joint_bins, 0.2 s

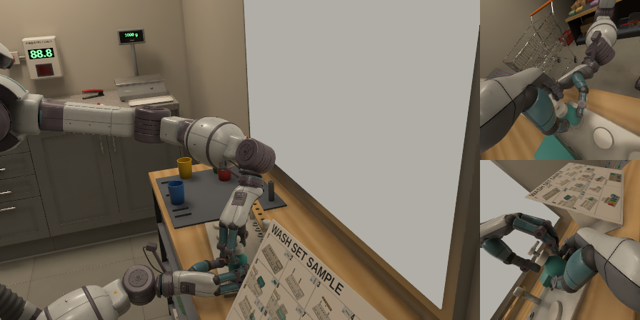R joints 23 26 -15 114 -39 -33 149, 732 -231 64, 84 53 -9, 53 -85 -1, 45, tips 21 27 153, 33 92 154, 9 92 154. L joints 106 3 -84 59 112 -75 -70, 740 -231 117, 0 2 -100, 53 85 2, 54, tips 21 -20 153, 33 -95 154, 9 -96 155. Torso joints 436. Base. Camera 613 -1239 762, 14 92 -36, 98 -17 -5

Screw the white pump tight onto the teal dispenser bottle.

129 129 128 129 129 127 128 64 128 128 128 128 128 128 128 128 128 135 145 113 160 113 174 201 116 128 128 128 128 128 128 128 128 128 127 128 128 128
